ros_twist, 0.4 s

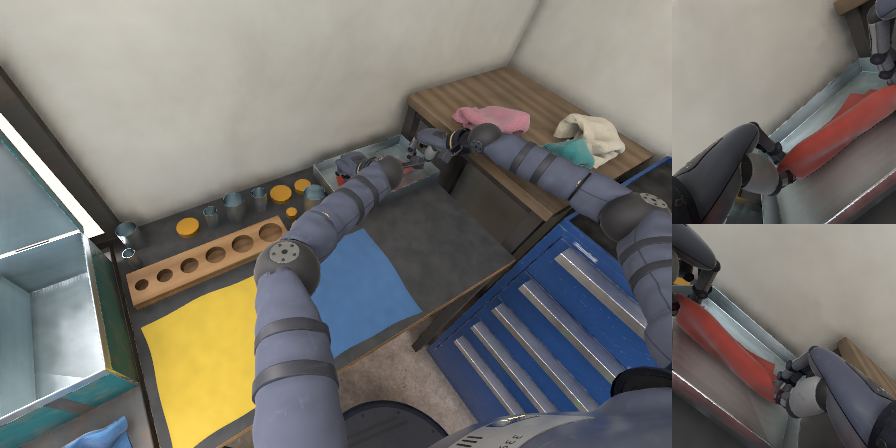R 741 -277 58, 21 7 -97, 93 30 23, 0, tips 17 41 124, 24 54 125, 6 52 125, -10 43 56, -21 42 51. L 719 -76 47, 22 2 -98, -97 -7 -22, 0, tips 15 -34 125, 23 -48 125, 7 -49 126, -10 -43 56, -22 -42 51. Base. Camera 170 213 665, 55 -26 -80, -33 -94 8

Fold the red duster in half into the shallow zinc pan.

right_twist: {linear: {x: -0.027, y: -0.006, z: -0.014}, angular: {x: -0.03, y: 0.11, z: 0.01}}
right_gripper: {position: 0.000}
right_thumb: {thumb_x: 0.000, thumb_y: 0.000, thumb_z: 0.000}
right_index: {index_x: 0.000, index_y: 0.000, index_z: 0.000}
right_middle: {middle_x: 0.000, middle_y: 0.000, middle_z: 0.000}
right_ring: {ring_x: 0.000, ring_y: 0.000, ring_z: 0.000}
right_little: {little_x: 0.000, little_y: 0.000, little_z: 0.000}
left_twist: {linear: {x: -0.022, y: -0.005, z: -0.010}, angular: {x: -0.02, y: 0.11, z: 0.00}}
left_gripper: {position: 0.000}
left_thumb: {thumb_x: 0.000, thumb_y: 0.000, thumb_z: 0.000}
left_index: {index_x: 0.000, index_y: 0.000, index_z: 0.000}
left_middle: {middle_x: 0.000, middle_y: 0.000, middle_z: 0.000}
left_ring: {ring_x: 0.000, ring_y: 0.000, ring_z: 0.000}
left_little: {little_x: 0.000, little_y: 0.000, little_z: 0.000}
cmd_vel: {linear: {x: 0.000, y: 0.000}, angular: {z: 0.000}}
